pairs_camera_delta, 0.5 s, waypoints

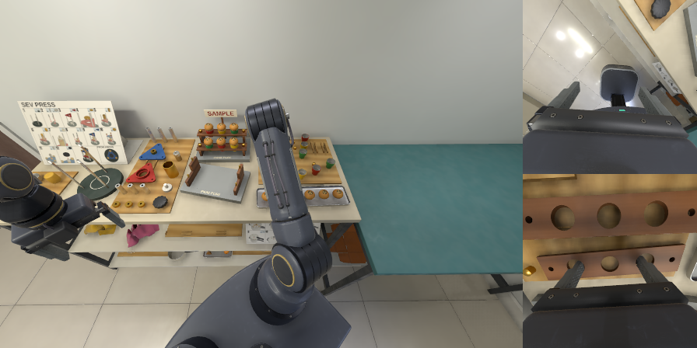R 27 -67 920, -1 64 77, 6 76 -64, 99. L -406 155 440, 0 64 77, 75 -50 42, 110. Base. Head -41 50. Camera 687, 0 -64 -77

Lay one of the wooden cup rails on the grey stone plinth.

R: position x=+1 y=-24 z=-85 rotation rx=-0.1 ry=-3.2 rz=-4.1 grip=-10 | L: position x=-1 y=+1 z=-1 rotation rx=+0.1 ry=+0.0 rz=+0.0 | base forward=+0 left=+0 turn_left=+0.0 | head pan=+0.4 tilt=-0.1
